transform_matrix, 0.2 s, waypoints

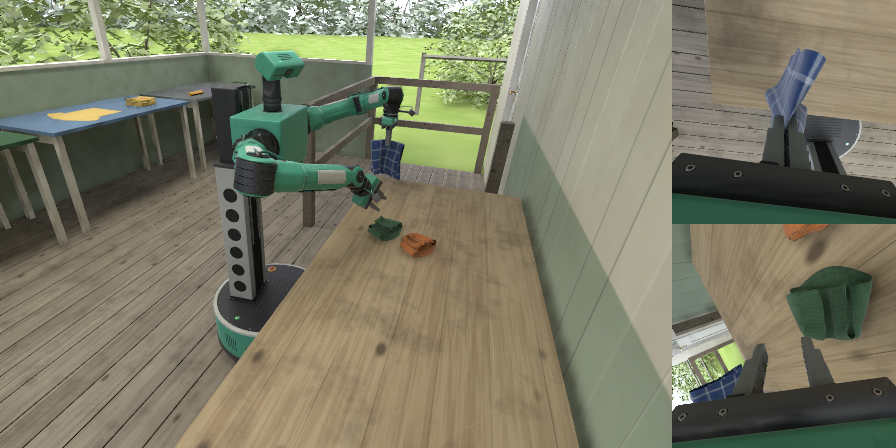R 525 -163 931, 43 62 -66, -37 -54 -75, 38. L 493 276 1034, 0 0 -100, -14 -99 0, 3. Base. Camera 648 -1409 1493, -20 86 -47, 97 24 3
right matrix: 0.819 -0.375 0.435 0.525 -0.574 -0.539 0.616 -0.163 0.004 -0.754 -0.657 0.931; gripper: 0.038
left matrix: 0.990 -0.144 -0.002 0.493 -0.144 -0.990 0.001 0.276 -0.002 -0.001 -1.000 1.034; gripper: 0.003
base: 0.000 0.000 0.000

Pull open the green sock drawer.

right matrix: 0.819 -0.375 0.435 0.524 -0.574 -0.539 0.616 -0.163 0.003 -0.754 -0.656 0.931
left matrix: 0.990 -0.144 -0.003 0.493 -0.144 -0.990 0.001 0.276 -0.003 -0.001 -1.000 1.034; gripper: 0.004
